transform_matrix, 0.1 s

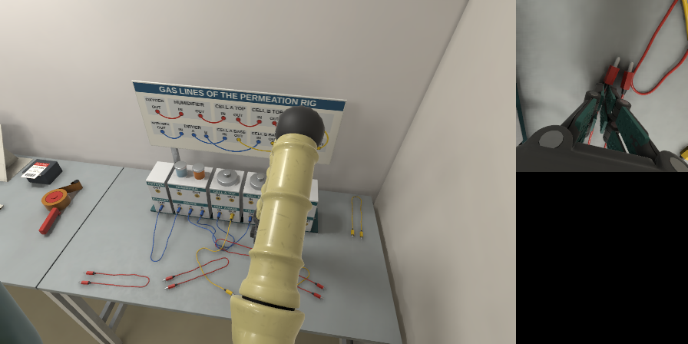R 607 -449 872, 1 2 -100, -81 59 0, 6. Camera -8 -194 1945, 69 -25 -68, -32 -95 3
matrix: -0.585 -0.811 0.013 0.607 -0.811 0.585 0.020 -0.449 -0.024 0.002 -1.000 0.872; gripper: 0.006

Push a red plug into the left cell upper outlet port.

matrix: -0.585 -0.811 0.014 0.608 -0.811 0.585 0.020 -0.449 -0.025 0.000 -1.000 0.872; gripper: 0.000
